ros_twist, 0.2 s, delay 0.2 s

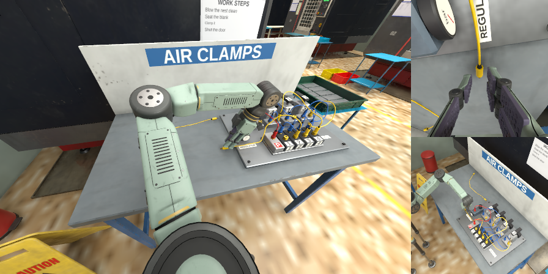R 656 -139 50, 2 41 -91, -100 3 0, 24. Base. Head -4 44. Camera 238 -6 490, 72 -5 -69, -7 -100 0

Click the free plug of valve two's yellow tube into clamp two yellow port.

twist: {linear: {x: -0.001, y: 0.003, z: -0.030}, angular: {x: 0.00, y: 0.00, z: 0.00}}
gripper: {position: 0.024}
cmd_vel: {linear: {x: 0.000, y: 0.000}, angular: {z: 0.00}}
head: {pan: 0.00, tilt: 0.00}
